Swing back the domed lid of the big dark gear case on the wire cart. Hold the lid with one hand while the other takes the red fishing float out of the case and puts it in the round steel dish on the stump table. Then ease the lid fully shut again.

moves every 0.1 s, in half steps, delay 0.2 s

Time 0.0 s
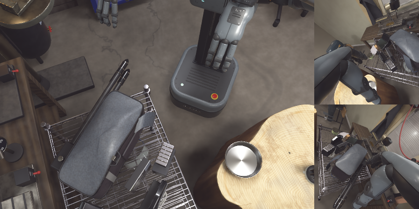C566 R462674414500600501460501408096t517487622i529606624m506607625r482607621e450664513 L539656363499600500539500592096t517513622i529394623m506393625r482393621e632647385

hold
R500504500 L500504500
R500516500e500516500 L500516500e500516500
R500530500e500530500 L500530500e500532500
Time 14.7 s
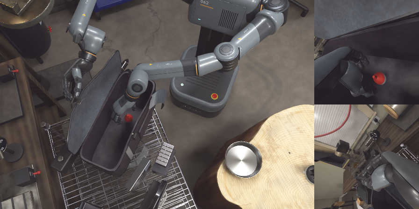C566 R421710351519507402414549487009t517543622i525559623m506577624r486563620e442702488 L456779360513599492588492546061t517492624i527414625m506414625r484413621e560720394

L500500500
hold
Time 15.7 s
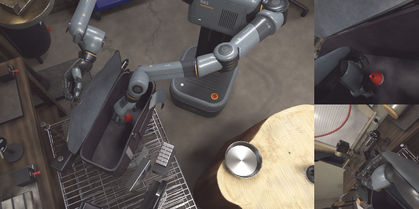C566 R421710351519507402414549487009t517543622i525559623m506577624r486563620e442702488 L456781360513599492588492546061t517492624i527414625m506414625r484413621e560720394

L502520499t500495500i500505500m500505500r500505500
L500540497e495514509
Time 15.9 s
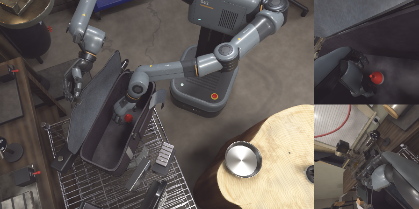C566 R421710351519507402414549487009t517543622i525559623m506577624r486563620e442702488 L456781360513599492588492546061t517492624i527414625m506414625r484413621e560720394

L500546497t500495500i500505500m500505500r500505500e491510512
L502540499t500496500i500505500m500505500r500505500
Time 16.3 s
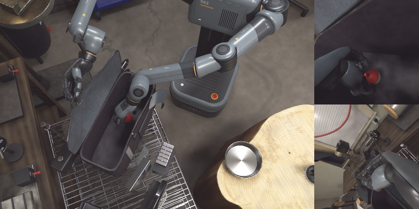C566 R421710351518507402414549487009t517543622i525559623m506577624r486563620e442702488 L457789360513599492588492546050t517487624i527420625m506420625r484419621e558723396

L500518500t500496500i500505500m500505500r500505500
L500506500t500496500i500505500m500505500r500505500
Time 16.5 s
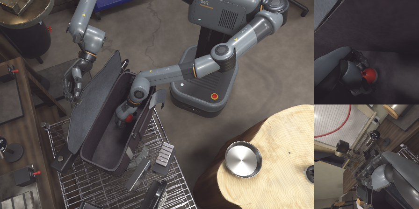C566 R421710351519507402414549487009t518543622i525559623m506577624r486563620e442702488 L457792360513599492588492546045t517485624i526423625m506423625r485422621e558725397

Lt500496500i500505500m500505500r500505500
Lt500496500i500505500m500505500r500505500
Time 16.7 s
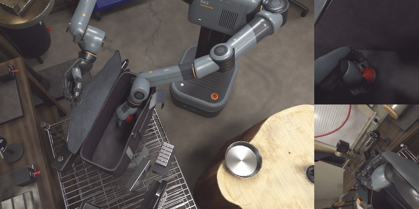C566 R421710351518507402414549487009t518543622i525559623m506577624r486563620e442702488 L457794360513599492588492546040t517483624i526426625m506426625r485425621e558726398

Lt500501500i500501500m500505500r500505500
Li500499500m500502500r500505500
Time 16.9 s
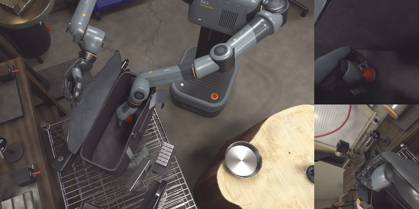C566 R421710351518507402414549487009t518543622i525559623m506577624r486563620e442702488 L457794360513599492588492546036t517481624i526428625m506429625r485428621e558726398

Lt500495499i500503499m500500499r500505500
Lt501489498i500505499m500500499
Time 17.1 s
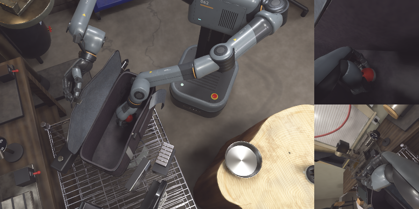C566 R421710351518507402414549487009t518543622i525559623m506577624r486563620e442702488 L457794360513599492588492546036t517482624i526429625m506431625r485431621e558726398

Lt500492499i500504499
Lt501493499i500504499m500502499
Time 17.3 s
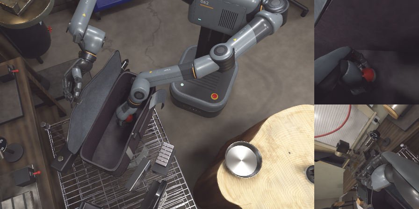C566 R421710351518507402414549487009t518543622i525559623m506577624r486563620e442702488 L457794360513599492588492546035t517481623i526429625m506430624r486435621e558726398

Li500505499
Lt501493499
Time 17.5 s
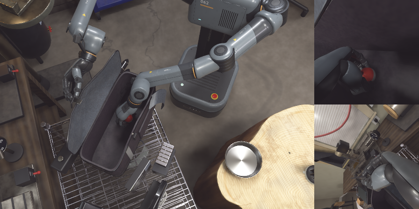C566 R421710351518507402414549487009t518543622i525559623m506577624r486563620e442702488 L457794360513599492588492546034t516480623i526429625m506429624r486435621e558726398

L500496500t501492499
L500478500
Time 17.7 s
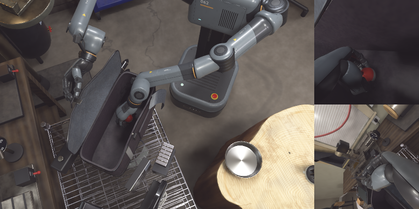C566 R421710351518507402414549487009t518543622i525559623m506577624r486563620e442702488 L457794360513599492588492546034t517480623i526429624m506430624r486435621e558726398

L503456500m500503500
L506434501i500506499
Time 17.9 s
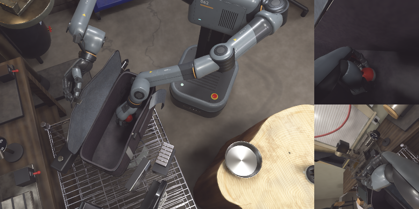C566 R421710351518507402414549487009t518543622i525559623m506577624r486563620e442702488 L457793360513599492588492546034t517480623i526429624m506430624r486435621e558726398

Rt503516493i499492497r500501500 L504416502t501492499e514450479
L504406502t501491499e513444484
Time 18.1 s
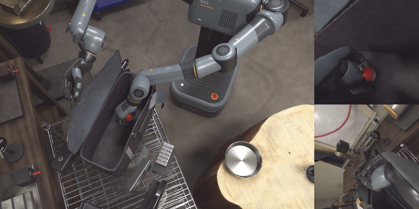C566 R421710351518507402414549487009t518543622i525559623m506577624r486563620e442702488 L457787360513599492588492546034t517480623i526429624m506430624r486435621e559723396

L504400502t501490499m500503499e510444490
L504396502e509446495
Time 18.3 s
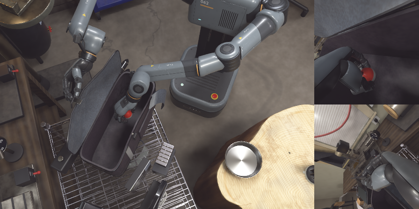C566 R421710351518507402414549487009t518543622i525559623m506577624r486563620e442702488 L457777360513599492588493546034t517480623i526429624m506430625r486435621e561718393

L504398502i499507499e508450501
L506398501t501490498
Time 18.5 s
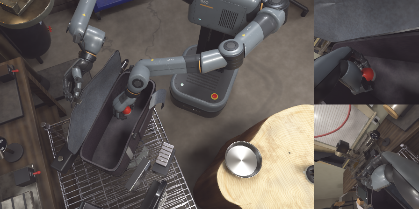C566 R421710351518507402414549487009t518543622i525559623m506577624r486563620e442702488 L458766360513599492588493546034t517480624i526429624m506430625r486435621e562712392

L508398501
L522404493499496498500
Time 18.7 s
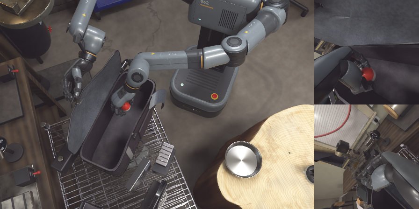C566 R421710351518507402414549487009t518543622i525559623m506577624r486563620e442702488 L458755361512599492589493546033t517480624i526429625m506430625r486435621e563706392

L540416483499494498500
L565444472502492499500e561464464
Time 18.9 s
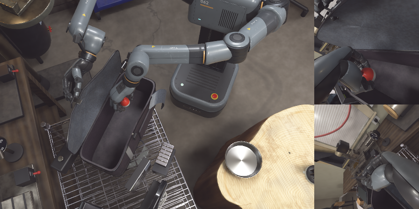C566 R421710351518507402414549487009t518543622i525559623m506577624r486563620e442702488 L460741360513599491588493547033t517480623i526429625m506430625r486435621e565699392

L584476462503488500500e580472452
L593494457502486499500e588482453
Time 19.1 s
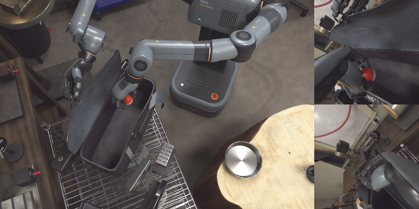C566 R421710352518507402414549487009t518543622i525559623m506577624r486563620e442702488 L465735358513599491587493549033t517480623i526429625m506430625r486435621e567696390

L595504456502488499500e589492458
L593506457502488499500e587496465
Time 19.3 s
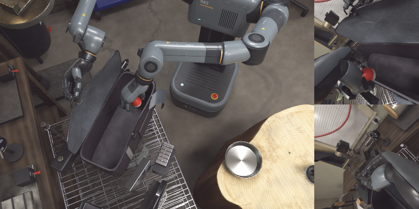C566 R421710351519507402414549487009t518543622i525559623m506577624r486563620e442702488 L475733354513599493585493553033t517480623i526429625m506430625r486435621e576693385

L595508456502486499500e586498473
L595506456502486499500e584500480
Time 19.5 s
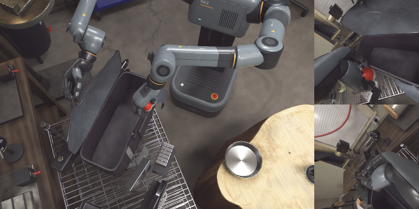C566 R421710351519507402414549487009t518543622i525559623m506577624r486563620e442702488 L485733349513599493582493557033t517480623i526429625m506430625r486435621e586692380

L593506457502488499500e581500487
L593504457502488499500e578498492
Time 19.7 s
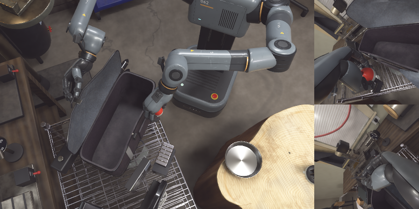C566 R421710351519507402414549487009t518543622i525559623m506577624r486563620e442702488 L498734343514599494578493562033t517480623i526429625m506430625r486435621e601692376

L593506457500486497500
L593504457499486498500
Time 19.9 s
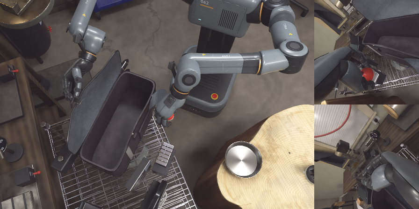C566 R421710351519507402414549487009t518543622i525559623m506577624r486563620e442702488 L506734340514599495576493564033t517480623i526429625m506430625r486435621e605692375

L593506457500488500500
L593504457502488499500e569500510
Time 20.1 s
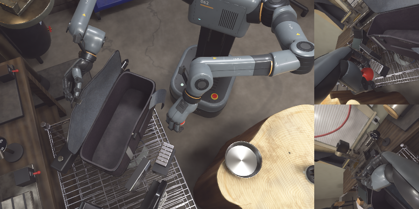C566 R421710351519507402414549487009t518543622i525559623m506577624r486563620e442702488 L516735335515599495573493568033t517480623i526429625m506430625r486435621e614692375

L592504455502486499500e564498513
L591502457500486500500e560502514
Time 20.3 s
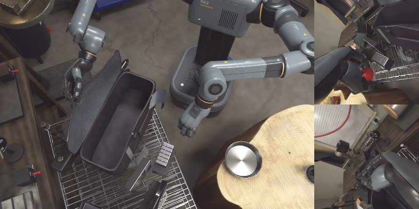C566 R421710351519507402414549487009t518543622i525559623m506577624r486563620e442702488 L527735330514599496569493572033t517480623i526429625m506430625r486435621e622693375

L593504457500488500500e559504517
L593504457500488497500e556504519
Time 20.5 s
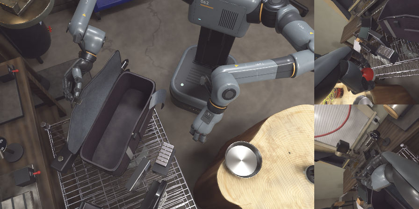C566 R421710351519507402414549487009t518543622i525559623m506577624r486563620e442702488 L537735326514599497565493575033t517480623i526429625m506430625r486435621e630692377

L593504457500486497500e552504520
L592508458500486500500e546504520
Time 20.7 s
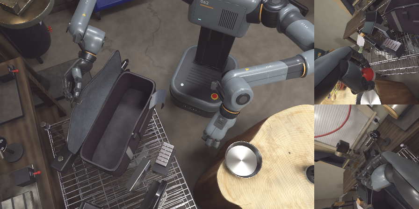C566 R421710351519507402414549487009t518543622i525559623m506577624r486563620e442702488 L550736320515599498561493579033t517480623i526429625m506430625r486435621e640693380

L592514458500488500500e545506521
Rt502515493m500493498r500499500 L583532460500490500500e538510519
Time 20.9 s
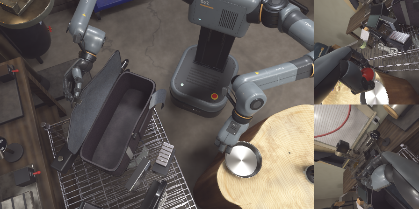C566 R421710351519507402414549487009t518543622i525559623m506577624r486563620e442702488 L558736316515599498557492582033t517480623i526429625m506430625r486435621e642693381

L572554466502490499500
L551570478500492500500
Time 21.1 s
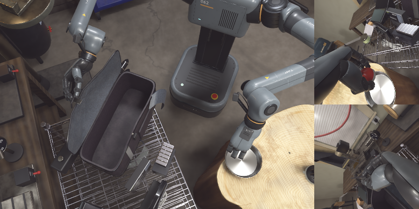C566 R421710351519507402414549487009t518543622i525559623m506577624r486563620e442702488 L568738312515599499554493584033t517480623i526429625m506430625r486435621e648694383

L530576486499496498500
L513566494499498498500
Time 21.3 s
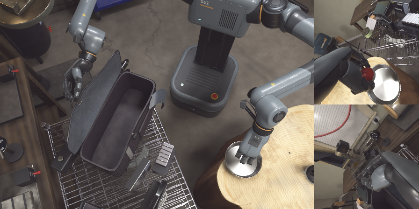C566 R421710351519507402414549487009t518542622i525559623m506577624r486563620e442702488 L575745308515599500551492586033t517480623i526429625m506430625r486435621e651696385

L504550499
L500526500
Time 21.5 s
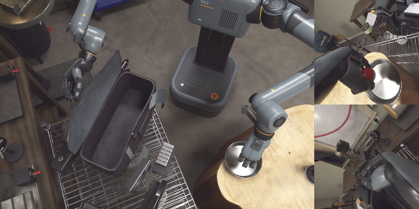C566 R421710351519507402414549487009t518542622i525559623m506577624r486563620e442702488 L578754307516599500550492586033t517480623i526429625m506430625r486435621e653698385

L498508501
hold
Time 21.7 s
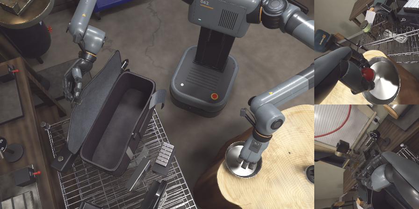C566 R421710351518507402414549487009t518542622i525559623m506577624r486563620e442702488 L578758307516599500550492587033t517480623i526429625m506430625r486435621e653700385

hold
L503518498
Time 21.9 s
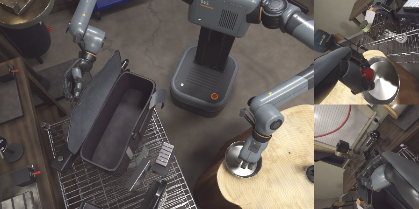C566 R421710351519507402414549487009t518542622i525559623m506577624r486563620e442702488 L578759307516599500550492586033t517480623i526429625m506430625r486435621e653700385

L506536495t502490499
L508546497501500502500
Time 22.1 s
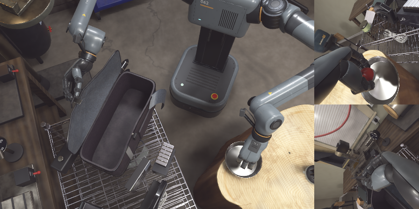C566 R421710351519507402414549487009t518542622i525559623m506577624r486563620e442702488 L578759307516599499550493587033t517480623i526429625m506430625r486435621e653701385

L508544497
L503536498
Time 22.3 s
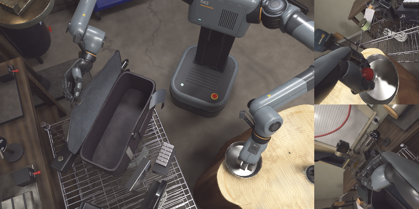C566 R421710351519507402414549487009t518542622i525559623m506577624r486563620e442702488 L579765306516599500549492587033t517480624i526429625m506430625r486435621e653703385

L502526499
L500518500
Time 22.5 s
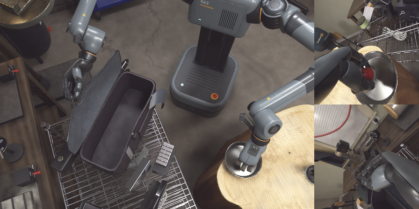C566 R421710351519507402414549487009t518542622i525559623m506577624r486563620e442702488 L580769306515599500549492587033t517480624i526429625m506430625r486435621e654704384

L500516500e500498500
hold
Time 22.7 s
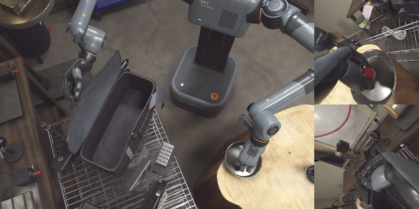C566 R421710351519507402414549487009t518542622i525559623m506577624r486563620e442702488 L580772306515599500550492586033t517480624i526429625m506430625r486435621e653705384

L501508502
hold
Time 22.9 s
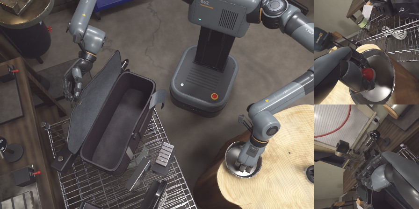C566 R421710351519507402414549487009t518542622i525559623m506577624r486563620e442702488 L580772306515599500550493587033t517480624i526429625m506430624r486435621e653705384

hold
L502504499t501495499i500503499m500502499
R502506499 L500502497t500501500i500501500m500501500
Li500499500m500499500r500499500
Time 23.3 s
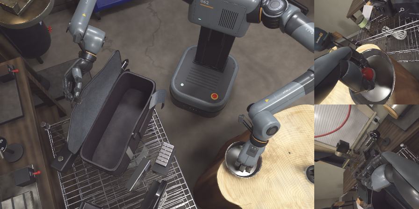C566 R421710351519507402414549487009t518542622i525559623m506577624r486563620e442702488 L580772306515599500550493587033t517480624i526429625m506430624r486435621e653704384

R502504499 Lt500501500i500498500m500498500r500498500
R502504499 Lt500501500i500497500m500497500r500497500
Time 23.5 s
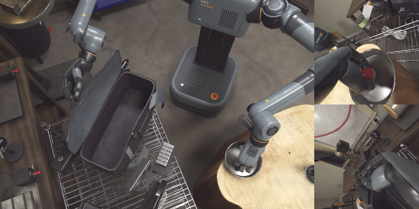C566 R421710351519508402414549487009t518542622i525559623m506577624r486563620e442702488 L580772306515599500550492587035t517481624i526429625m506430624r486435621e653704384

L500496500t500502500i500497500m500497500r500496500
R506502498502498503500 L500476500t500507500i501492500m500491500r499489500
